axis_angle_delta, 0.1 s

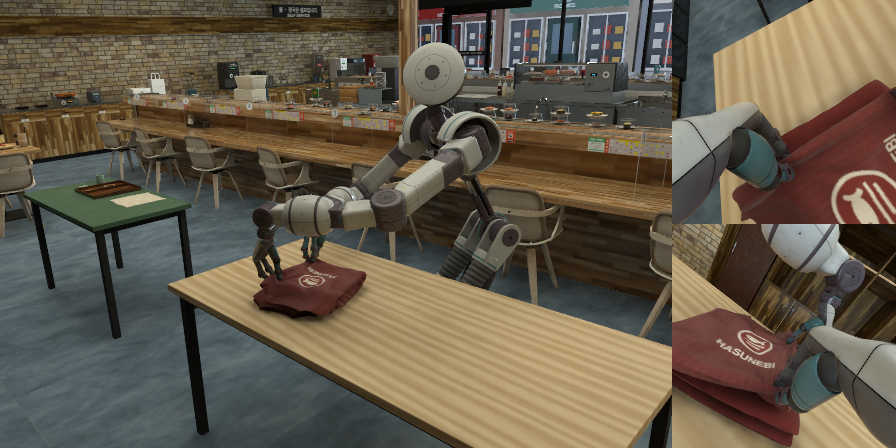R 671 40 92, 25 25 -94, 67 65 35, 0, tips 20 45 154, 31 62 155, 6 63 154. L 840 177 86, -33 33 -88, -61 64 47, 2, tips 22 -43 154, 29 -67 155, 5 -65 155. Base. Camera 1091 2137 909, -23 -92 -30, -97 25 -4

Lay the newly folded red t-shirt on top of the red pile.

right position: 0.6 -0.7 -0.4; gripper: 0.0; thumb: 0.7 4.2 -1.9; index: -0.3 -2.6 -1.2; middle: 0.1 -1.2 -0.7
left position: 0.6 -0.6 -0.3; rotation: 1.00 -0.05 0.00 0.7; gripper: 0.0; thumb: 0.5 -4.1 -1.9; index: -0.1 2.7 -1.3; middle: 0.1 1.4 -0.7
base: 0.0 0.0 0.0
